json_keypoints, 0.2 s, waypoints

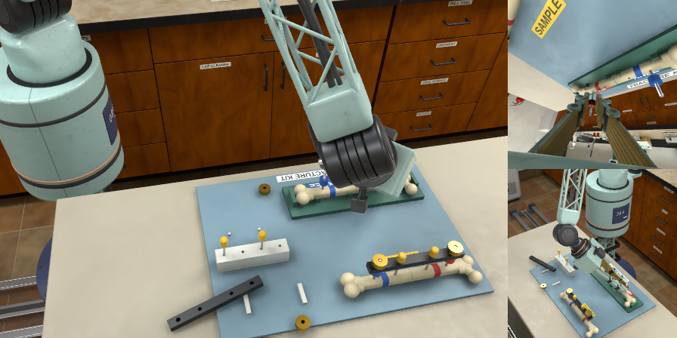R 722 -449 85, 48 51 -71, -73 69 0, 17. Base. Camera 330 -1070 775, 13 69 -71, 98 -18 1
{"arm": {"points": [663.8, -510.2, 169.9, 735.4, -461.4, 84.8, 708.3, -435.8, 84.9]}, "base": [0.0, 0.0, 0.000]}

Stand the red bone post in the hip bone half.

{"arm": {"points": [663.8, -510.1, 165.0, 732.2, -458.4, 79.8, 711.5, -438.7, 79.9]}, "base": [0.2, 0.0, 0.000]}
